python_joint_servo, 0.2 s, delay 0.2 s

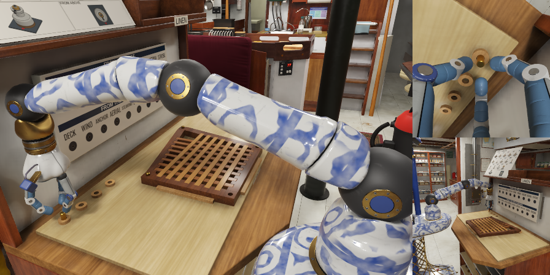R joints 0 63 22 43 -20 77 14, 690 81 63, 0 0 -100, 100 1 0, 26, tips 0 -21 146, 18 11 147, -18 10 147. Torso joints 548. Base. Camera 150 437 487, 37 -83 -43, -92 -40 -2
arm.servo_j([0.007, 1.096, 0.385, 0.745, -0.351, 1.347, 0.245])
arm.gripper.move(0.026)
arm.move_thumb(0.000, -0.021, 0.146)
arm.move_index(0.018, 0.011, 0.147)
arm.move_middle(-0.018, 0.010, 0.147)
torso.move(0.548)
base.move(0.000, 0.000, 0.000)

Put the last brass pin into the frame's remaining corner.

arm.servo_j([0.012, 1.093, 0.384, 0.763, -0.352, 1.326, 0.246])
arm.move_thumb(0.000, -0.020, 0.147)
arm.move_middle(-0.018, 0.011, 0.147)
